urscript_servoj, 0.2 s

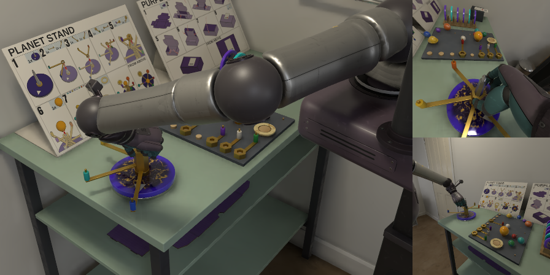R joints -82 92 -64 69 36 74 147, 479 293 90, 41 -12 -91, -28 -96 0, 13, tips 16 28 124, 16 67 125, 7 45 63, -10 43 56, -22 41 51. Torso joints 865. Base. Camera -308 833 764, 60 -57 -56, -69 -72 0
servoj([-1.4358, 1.5999, -1.1118, 1.2015, 0.6197, 1.2835, 2.5674])
rq_move(219)
set_thumb([0.016, 0.028, 0.124])
set_index([0.016, 0.067, 0.125])
set_middle([0.007, 0.045, 0.063])
set_ring([-0.010, 0.043, 0.056])
set_little([-0.022, 0.041, 0.051])
set_torso([0.865])
set_base([0.000, 0.000, 0.0000])

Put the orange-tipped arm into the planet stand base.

servoj([-1.4370, 1.6012, -1.1137, 1.2000, 0.6223, 1.2866, 2.5795])
rq_move(208)
set_thumb([0.016, 0.024, 0.124])
set_index([0.017, 0.071, 0.125])
set_little([-0.021, 0.041, 0.051])
set_base([0.000, 0.000, 0.0001])
